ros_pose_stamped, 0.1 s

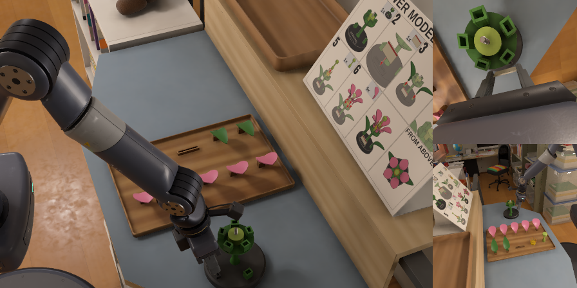R 542 -156 72, 22 -2 -98, 20 -98 6, 49. Base. Camera 459 -800 1098, 10 68 -73, 99 -15 0
pose: {position: {x: 0.5421, y: -0.1560, z: 0.0719}, orientation: {x: 0.988, y: 0.105, z: 0.108, w: 0.020}}
gripper: {position: 0.0488}
base: {forward: 0.0000, left: 0.0000, turn_left: 0.000}

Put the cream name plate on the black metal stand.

pose: {position: {x: 0.5427, y: -0.1555, z: 0.0687}, orientation: {x: 0.988, y: 0.104, z: 0.109, w: 0.021}}
gripper: {position: 0.0388}
base: {forward: 0.0001, left: 0.0000, turn_left: 0.000}
